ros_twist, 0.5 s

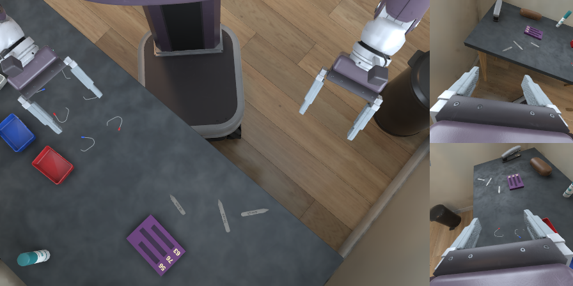R 317 -198 148, 62 54 -57, 65 -76 -2, 94. L 372 296 150, 64 -43 -63, -55 -83 1, 94. Camera 553 65 882, -20 1 -98, 7 100 0

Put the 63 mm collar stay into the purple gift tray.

right_twist: {linear: {x: 0.001, y: 0.000, z: -0.025}, angular: {x: 0.00, y: 0.00, z: 0.00}}
right_gripper: {position: 0.094}
left_twist: {linear: {x: 0.000, y: 0.001, z: -0.028}, angular: {x: 0.00, y: 0.00, z: 0.00}}
left_gripper: {position: 0.094}
